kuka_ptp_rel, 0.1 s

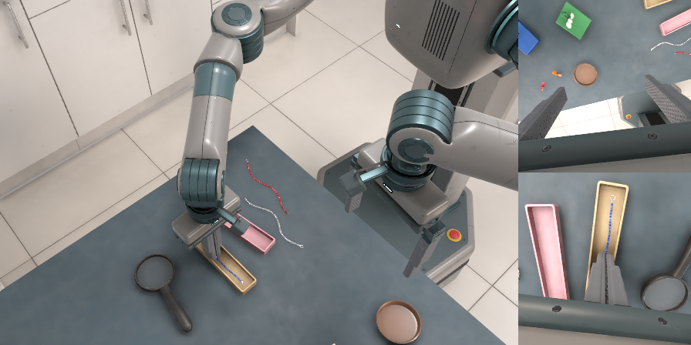R joints 85 -6 -96 46 -90 82 -47, 726 81 16, 0 0 -100, 99 16 0, 1. L joints 118 55 -101 107 -71 97 -128, 547 333 277, 0 0 -100, 0 -100 0, 128. Torso joints 647. Camera 938 575 1017, -33 -49 -81, -83 56 0

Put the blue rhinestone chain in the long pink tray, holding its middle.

R: PTP_REL {A1 0.23, A2 0.08, A3 0.08, A4 0.31, A5 0.09, A6 0.19, A7 0.21}
R: GRIP(0.1)
